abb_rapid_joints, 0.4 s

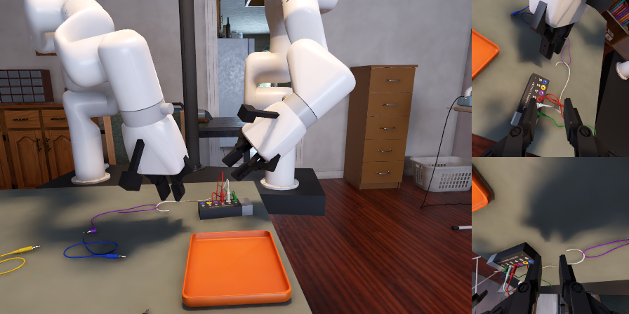R joints 32 40 11 76 10 74 48, 488 103 873, -31 12 -94, -20 -98 -6, 24. L joints 7 -11 -15 148 57 59 -91, 425 233 907, 12 -75 -65, -73 -51 45, 37. Camera 1050 296 1074, -97 -11 -24, -11 99 -1
T_ROB_R: MoveAbsJ [31.6,40.3,11.1,75.9,10.2,73.7,48.2], vmax, fine, tool0;
T_ROB_R: g_MoveTo 23.9;
T_ROB_L: MoveAbsJ [6.7,-11.0,-15.5,148.3,57.4,59.0,-91.4], vmax, fine, tool0;
T_ROB_L: g_MoveTo 36.9;

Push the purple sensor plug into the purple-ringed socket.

T_ROB_R: MoveAbsJ [24.4,32.3,11.5,86.9,-2.6,73.1,12.8], vmax, fine, tool0;
T_ROB_R: g_MoveTo 32.0;
T_ROB_L: MoveAbsJ [12.1,-1.2,-8.8,138.6,66.9,65.4,-47.4], vmax, fine, tool0;
T_ROB_L: g_MoveTo 24.2;
